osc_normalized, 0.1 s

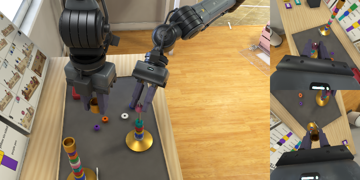R 572 -212 285, 0 0 -100, 67 74 0, 29. L 537 -82 185, 51 -60 -61, -77 -64 0, 25. Base. Camera 973 -292 738, -64 29 -71, 41 91 0

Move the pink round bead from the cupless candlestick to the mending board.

[0.000, 0.000, 0.000, 0.000, 0.000, 0.000, 1.00, -0.011, -0.001, 0.107, 0.000, 0.000, 0.000, 0.64, 0.000, 0.000, 0.000]
